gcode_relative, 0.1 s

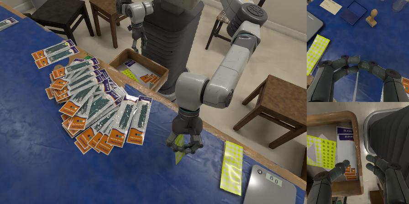R 322 -21 749, 1 11 -99, -100 5 0, 39, tips 0 -28 146, 12 27 147, -12 27 147. L 797 523 915, 36 30 -88, 61 -79 -2, 0, tips 0 9 129, 12 -4 130, -12 -4 130. Camera 1007 507 1474, -47 -27 -84, -57 82 5

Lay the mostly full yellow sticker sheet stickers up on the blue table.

T1 G91 G1 X0.9 Y-0.4 Z-12.1 A0.0 B0.0 C0.0 S38.5
T2 G91 G1 X-3.7 Y4.0 Z-5.8 A-2.4 B-1.7 C1.1 S0.0
